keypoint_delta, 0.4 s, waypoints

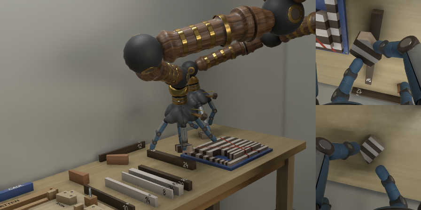R 201 517 1941, 22 97 7, -97 22 -8, 48, tips 0 -34 179, 146 0 158, 0 34 179, -146 0 158. L 80 492 1558, 5 98 20, 8 20 -98, 34, tips 0 25 178, 126 0 173, 0 -29 180, -122 0 175. Base. Camera 590, -1 21 98, 100 4 0

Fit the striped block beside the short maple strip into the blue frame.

R500511500504499503495501502t500500500i500500500m500500500r500500500 L615502528493498520466503482t500487493i504500497m499525487r501500500 B500500500
